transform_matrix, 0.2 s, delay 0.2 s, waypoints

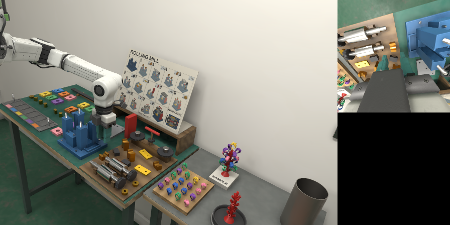R 688 -51 116, 0 1 -100, -10 100 1, 35. Base. Camera 179 -851 741, 66 59 -46, 71 -70 12
matrix: -0.995 -0.097 -0.003 0.688 -0.097 0.995 0.008 -0.051 0.002 0.008 -1.000 0.116; gripper: 0.035
base: 0.000 0.000 0.000

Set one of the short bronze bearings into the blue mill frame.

matrix: -0.998 -0.062 -0.005 0.686 -0.062 0.998 0.000 -0.054 0.005 0.000 -1.000 0.086
